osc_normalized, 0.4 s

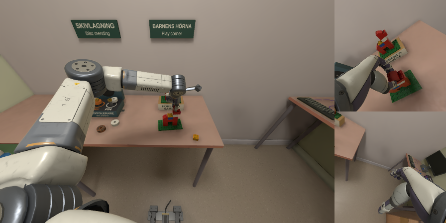R 400 -380 324, 0 0 -100, 100 0 0, 96, tips 15 -12 123, 21 106 124, 4 106 125, -13 107 122, -28 104 102. L 644 204 147, 0 0 -100, -87 -49 0, 25, tips 15 -27 124, 24 -67 125, 8 -67 125, -10 -42 56, -22 -42 51. Base. Head 23 39. Camera 128 34 554, 71 31 -63, 40 -92 0

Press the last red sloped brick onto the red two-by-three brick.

[0.000, 0.000, 0.000, 0.000, 0.000, 0.000, -1.00, 0.000, 0.000, 0.000, 0.000, 0.000, 0.000, 0.000, 0.000, 0.000, 0.000, 0.000, 0.000, 0.000, 0.000, 0.000, -0.005, 0.012, -0.054, 0.000, 0.000, 0.000, 0.79, 0.000, 0.000, 0.000, 0.000, 0.000, 0.000, 0.000, 0.000, 0.000, 0.000, 0.000, 0.000, 0.000, 0.000, 0.000, 0.000, 0.000, 0.000, 0.000, 0.000]
